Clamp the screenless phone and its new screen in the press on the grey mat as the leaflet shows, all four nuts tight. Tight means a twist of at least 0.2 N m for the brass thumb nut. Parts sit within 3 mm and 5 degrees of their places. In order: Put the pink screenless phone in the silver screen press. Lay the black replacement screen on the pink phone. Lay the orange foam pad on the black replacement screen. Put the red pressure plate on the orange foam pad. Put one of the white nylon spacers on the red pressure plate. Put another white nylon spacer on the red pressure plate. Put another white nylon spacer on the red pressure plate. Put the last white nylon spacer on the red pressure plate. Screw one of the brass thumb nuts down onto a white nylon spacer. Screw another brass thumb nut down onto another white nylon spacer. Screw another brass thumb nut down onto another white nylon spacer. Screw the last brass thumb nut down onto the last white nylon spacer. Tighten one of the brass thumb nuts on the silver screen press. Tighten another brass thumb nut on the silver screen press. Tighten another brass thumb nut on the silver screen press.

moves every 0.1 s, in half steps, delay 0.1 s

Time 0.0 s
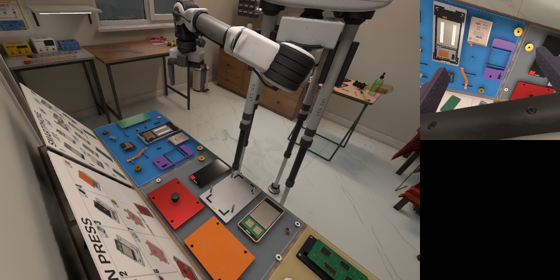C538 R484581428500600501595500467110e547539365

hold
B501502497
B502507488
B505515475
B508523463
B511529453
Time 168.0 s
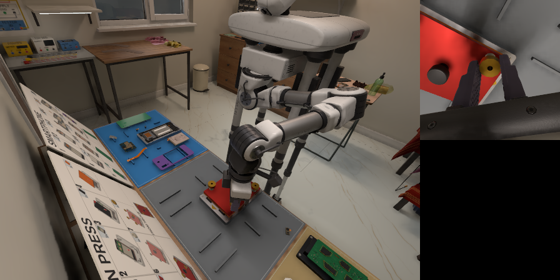C538 R526631338500600500484500401025e605566382

R500500502502612500500
R500500502502612500500
R500500502502612500500
R500500502502612500500
R500500502500612500500
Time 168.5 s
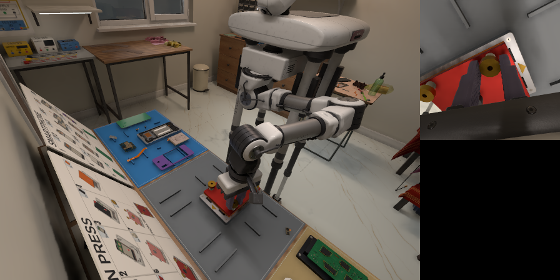C538 R526631338500600500408500461025e606574380

R500500502500612500500
R502500502502612500500
R502500502502612500500
R502500502502610498500e499526494
R502500502502610498500
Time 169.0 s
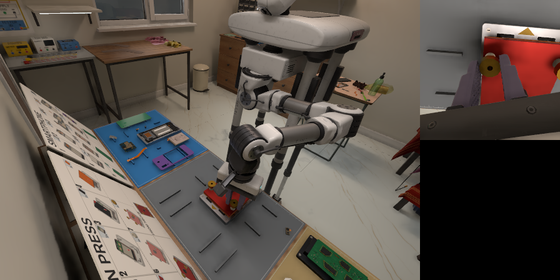C538 R526631337500600500418500557025e606579379

R502500502502612500500
R502500500502612500500
R502500500502612500500
R502500500502612500500
R500500500500612500500
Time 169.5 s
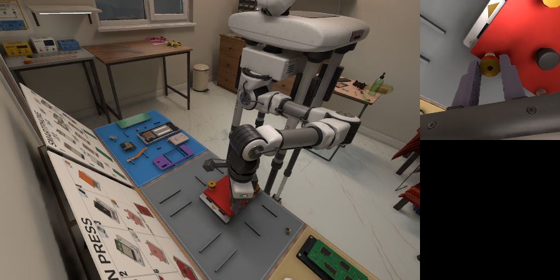C538 R526631337500600500505500600025e606585378

R500500500500610500500
R500500500502610498500e498488500
R500500500502612498500e500480502
R500500500502612500500
R500500500502612500500
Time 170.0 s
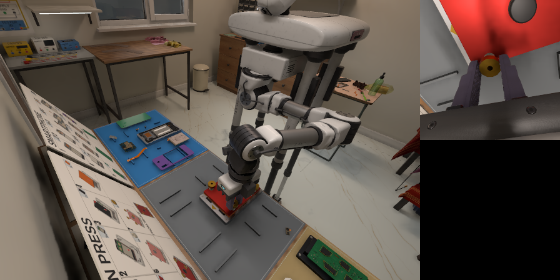C538 R526631338500600500587500550025e606585378

R500500500500610500500
R500500500500610500500
R500500500502612500500e500498500
R500500500502612500500e504482504
R500500500500604500500
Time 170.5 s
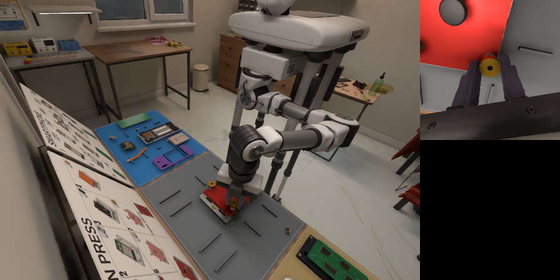C538 R526631338500600501583500445025e606585378

R500500500500566500500
R500500500500526500500
hold
hold
R500500500500496500515
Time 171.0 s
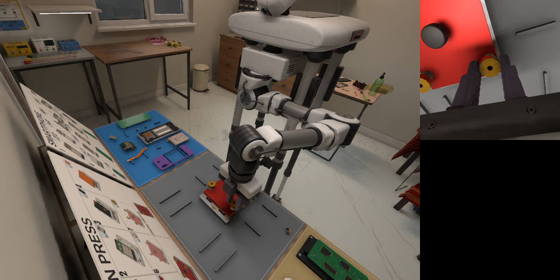C538 R526631338500600500563500423025e606586378

R500500500500486500508
R500500500500450500500
R500500500500410500500
R500500500500390500500
R500500500498386500500
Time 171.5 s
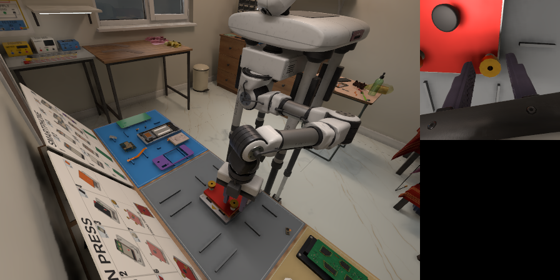C538 R526631338500600501591500458037e606584378

R500500500498386500500
R500500500500386500500
R500500500500386500500
R500500500500386500500
R500500500500386500500
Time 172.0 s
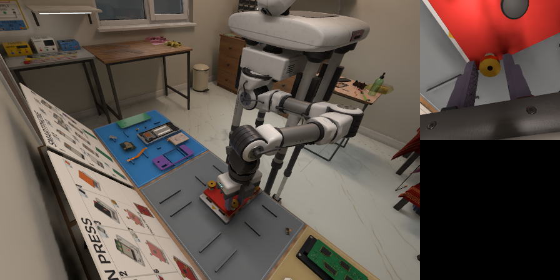C538 R526631338500600500583500556033e606579379

R500500500500384500500
R500500500498386500500
R500500500498386500500
R500500500500386500500
R500498500500386500500
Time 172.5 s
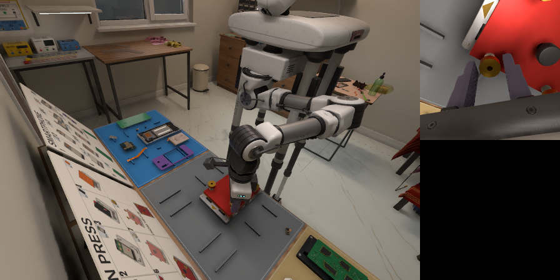C538 R526631338500600500484500599033e606571381

R502498500500386500500
R500500500498386500500
R500500500498386500500e500494502
R500500500500386500500
R500500500500386500500e500490504
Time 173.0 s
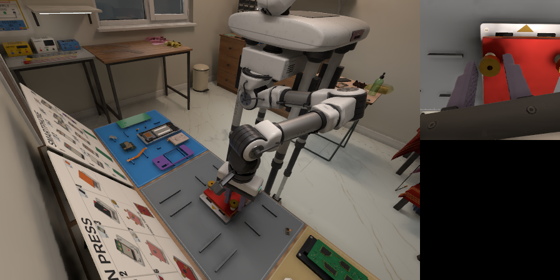C538 R526631338500600501407500537033e605567382

R500500500500386500500e502504500
R500500500500386500500e502506498
R500500498500384500500e498496500
R500500500498386500500e500506498
R500500502498386500500
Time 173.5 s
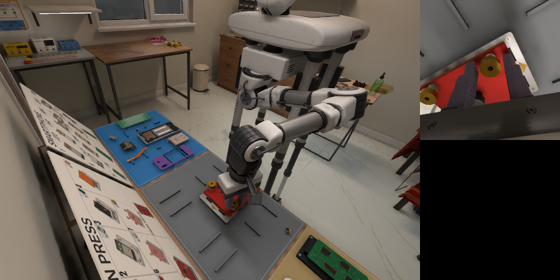C538 R526631338500600500421500439033e605567382

R500500500500386500500e496490502
R500500500500392500486e498504498
R500500500500428500500
R502500500500474500500
R500498500500536500500
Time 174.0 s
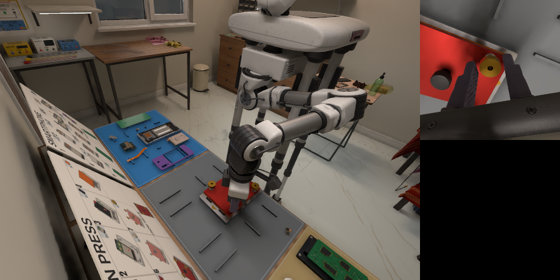C538 R526631338500600500482500402030e605567382

R500500500500586500500
R500500502502612500500e505534491
R500500502502616500500
R500500502500616500500
R500502502500616500500
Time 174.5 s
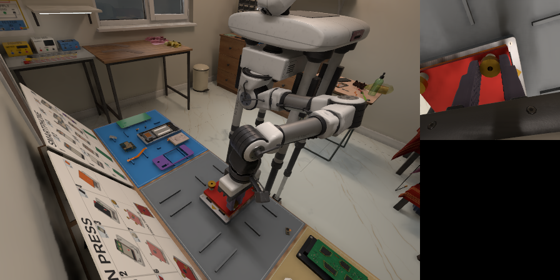C538 R526631337500600500411500454025e606574381

R500502502502616500500
R500502502502616500500
R500502502500616500500
R500502502500616500500e501528494
R500502502502614500500
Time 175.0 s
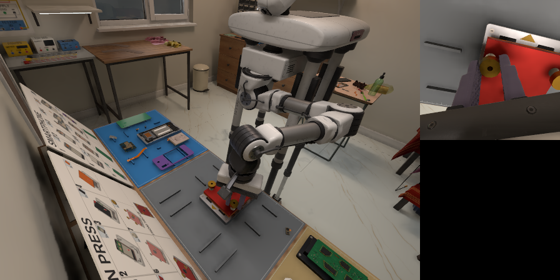C538 R526631337499600500416500554024e607580379

R502502502502614498500
R502502502500616500500
R502502502500616500500
R502502502502616500500
R500502500502616498500
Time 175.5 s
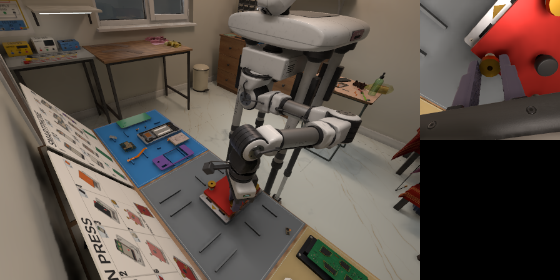C538 R526631338499600500493500600024e607584379

R498502500500616500500
R498502502500616500500
R500502502500614500500e500488502
R500502502500614500500
R500502502502616500500
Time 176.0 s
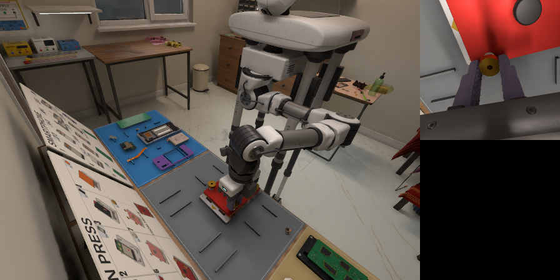C538 R527631337500600500582500557023e606586378

R500502502502616500500
R500502502502616500500
R500502502502616500500
R500502502502614500500
R500502502500608500515
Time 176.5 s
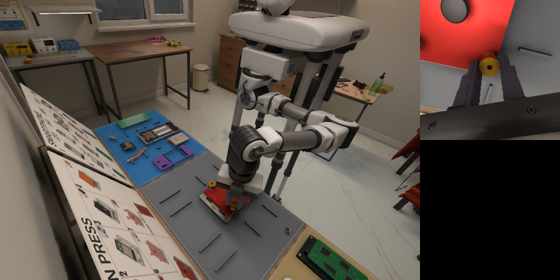C538 R526631337500600500586501448023e606589377

R500502502500574500510
R502502502502534500500
hold
hold
R500500502500500500500
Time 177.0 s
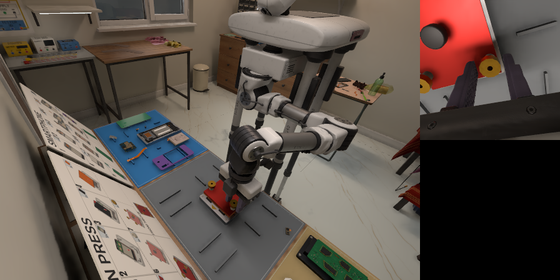C538 R526631338499600501563501422033e606590377

hold
hold
hold
R500500498500454500500
R500500498500408500500e503462506
R500500500500386500500e501446508
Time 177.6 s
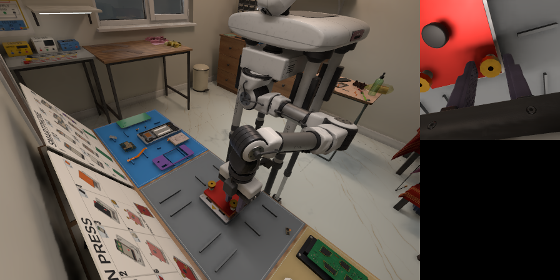C538 R526631338499600501578501437033e606587378

R502498500500384498500
R500500500500384500500
R500500500500386500500
R500500500498386500500
R500500500500384500500
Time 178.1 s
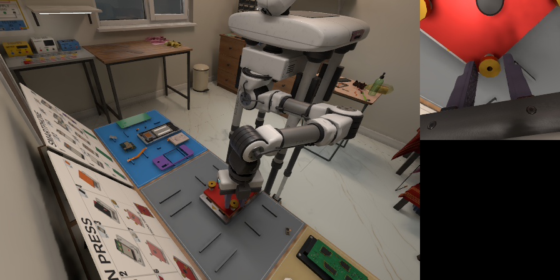C538 R526631338500600501593500535033e606579379

R500500500500384500500
R500500500500386500500
R500500500500386500500e500484504
R500500500500384500500e500492502
R500498500498384500500
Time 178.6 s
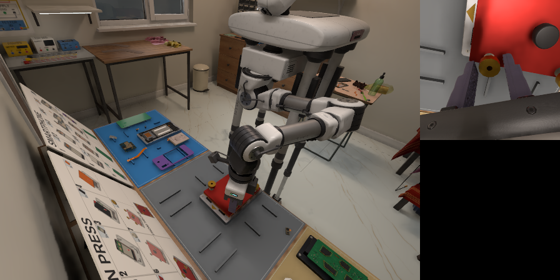C538 R526631338500600501527499596033e606574380

R500498500498386500500
R500500500500386500500
R500502500500384500500
R500500500500384500500
R502498500500386500500e495480506
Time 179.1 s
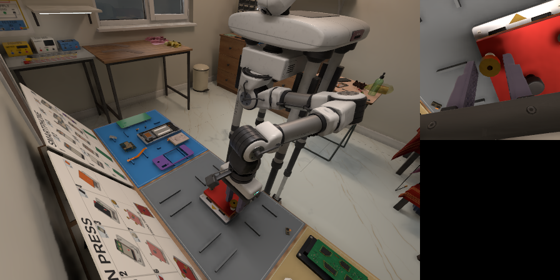C538 R526631338500600500423500564033e605567382

R500498498500386500500e496490502
R500500500500386500500e502512496
R500500500500384500500e502508498
R500502500498384500500
R500500500498386498500e500500500
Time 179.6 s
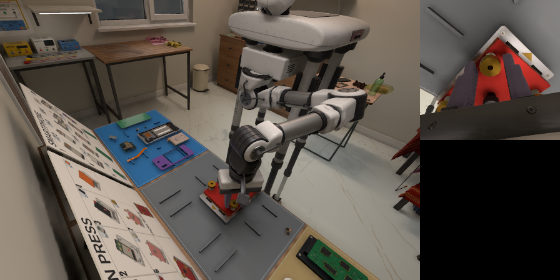C538 R526631338499600501403500476033e605567382

R500498500500386500500
R500502500500384500500e500500500
R500500500500392500486e502510498
R500500500500428500500
R500500498500474500500
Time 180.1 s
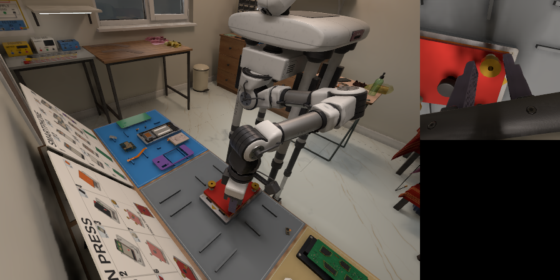C538 R526631338500600500470500405033e605567382

R500500500500536500500
R500500502500586500500
R500500500500610500500e505534491
R500500502500614500500
R500500502502616500500
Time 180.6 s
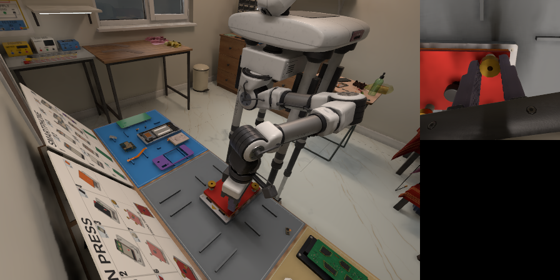C538 R526631337500600500437500422024e606571381

R500500502502616500500
R500500502500616500500
R500500502500614500500
R500500502502614500500
R500500502502616500500
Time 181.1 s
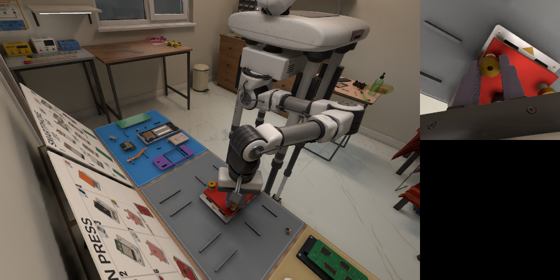C538 R526631337500600500403500525024e606578379

R500500502502616500500
R500502502500616500500e502528496
R500502500500616500500
R500502500502616500500
R500502500502614500500
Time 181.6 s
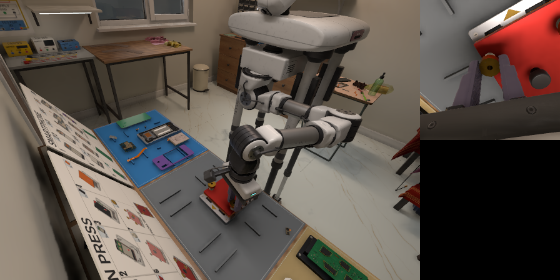C538 R527631338500600500473500596023e606584378

R500502502502614500500
R500502502502614500500
R500502502502616500500
R500502502502616500500e498492500
R500502502502616500500
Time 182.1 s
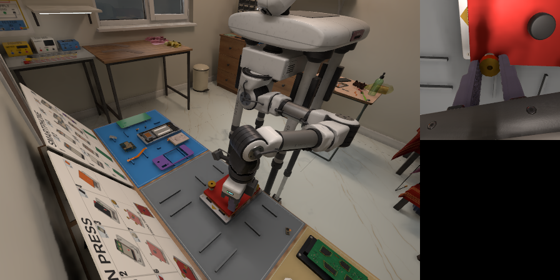C538 R527631337500600500569500572023e606586378

R500502502502614500500
R500500502502614500500
R500500502502616500500
R500502502500616500500
R500502502500616500500
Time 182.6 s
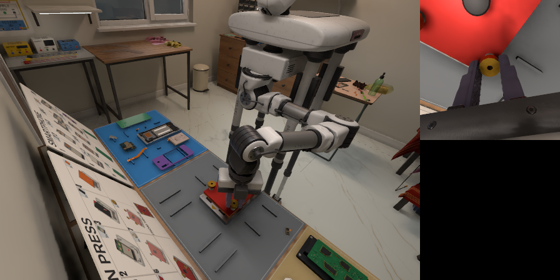C538 R526631337500600500599501487023e606588378

R500502502502608500515
R500502502502572500509
R500500502500534500500
hold
hold
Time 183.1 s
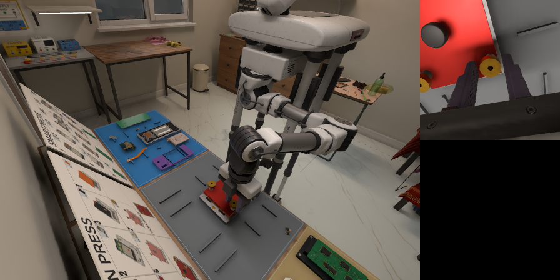C538 R526631338499600500563500422037e606590377

hold
hold
hold
R500500500500454500500
R500500500500408500500
R500500500500386500500
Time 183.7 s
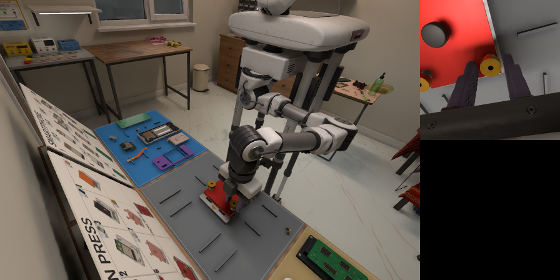C538 R526631338499600500572501430032e606590377

R500500500500386500500
R500500500500386500500
R502500500500384500500
R502500500500384500500
R500500500500384500500
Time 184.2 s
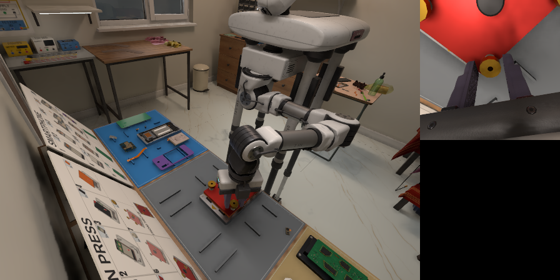C538 R526632338500600500597500526032e606586378

R498500500500386500500
R500500498500386500500
R500500500500386500500
R500500500500384500500
R500500500500384500500
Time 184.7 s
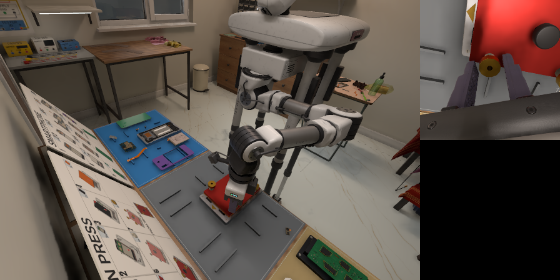C538 R526632338500600501527500596032e607581379

R500500500500386500500
R500500500500386500500
R500500500498384500500
R502500500498384500500
R500498500500386500500
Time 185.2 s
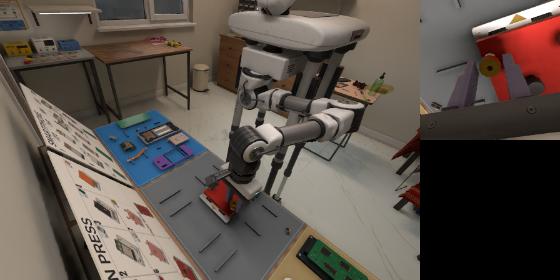C538 R526632338500600500423500564032e606573381

R500498500500386500500
R500500500500386500500
R500500500500384500500
R500500498500384500500e497476508
R500500500500386500500e500502500
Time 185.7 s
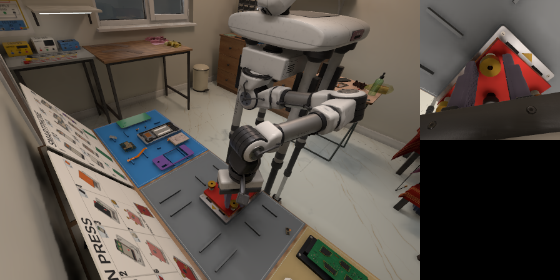C538 R526632338500600500403500476032e605567382

R500500500500386500500e500506498
R500500500500384500500
R500500500500392498486
R500500500500428498500
R500500500500474500500
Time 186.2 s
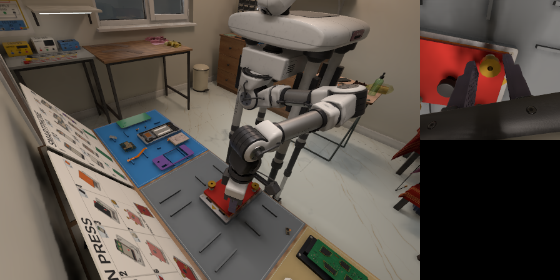C538 R526632338500600501477501403030e604563383

R500500500500536500500
R500500500500586500500e509532493
R500500500500610500500
R500500500500616500500
R500500500500616500500
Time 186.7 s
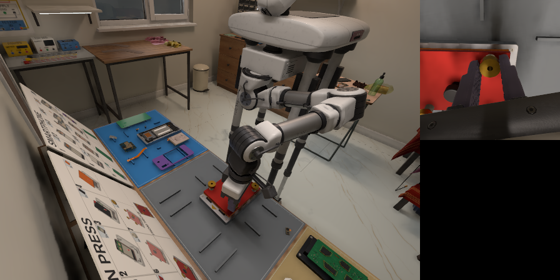C538 R526632338500600500437500422024e605567382

R500500502502616500500
R500500502502614500500
R500500502502614500500
R500500502502616500500
R500500502502616500500
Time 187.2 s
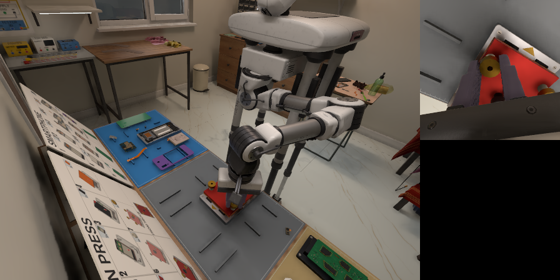C538 R526632337500600500403500525024e606576380

R500500502502616500500
R500500502502614502500
R500500502502614502500
R500500502502616500500
R502500502502616500500
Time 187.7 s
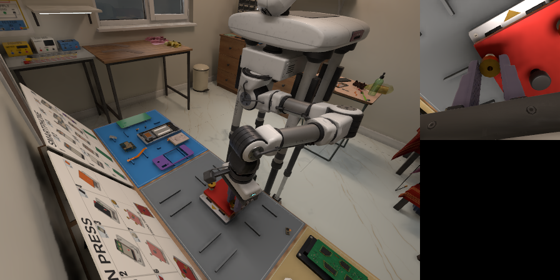C538 R526632337499600500462500593024e607580379

R500500500502616500500
R500500500502614500500
R500500500500614500500
R500500500500616500500
R500500500500616500500
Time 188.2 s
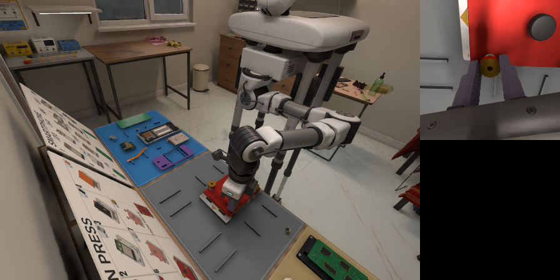C538 R526632338500600500569500572024e606586378

R500500500500614500500
R500500500500614500500e502490502
R500500500500616500500
R500500500502616500500
R500500500502616500500
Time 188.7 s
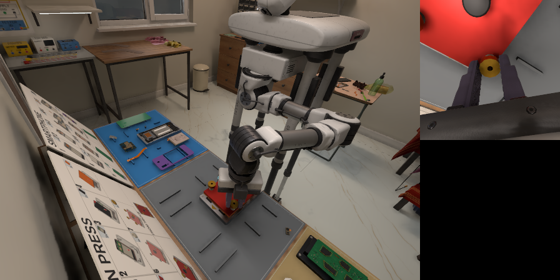C538 R526632338500600500597500477024e606586378

R500500500500608500514
R500500500500572500509
R500500500500534500500
hold
hold
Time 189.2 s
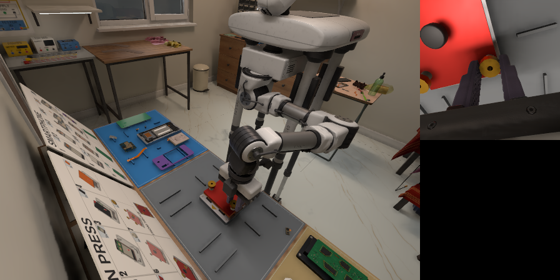C538 R527632338500600500564500423024e606588378

hold
hold
hold
R500500500500456500500
R500500500500412500500
R500500500500394500500
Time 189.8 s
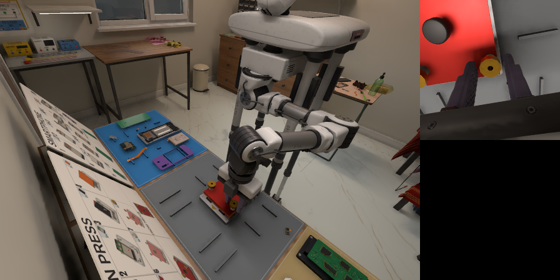C538 R526632338500600500578500437033e606588378

R500500500500392500500
R500500500500392500500
R500500500500392500500
R500500500500392500500
R500500500498390500500
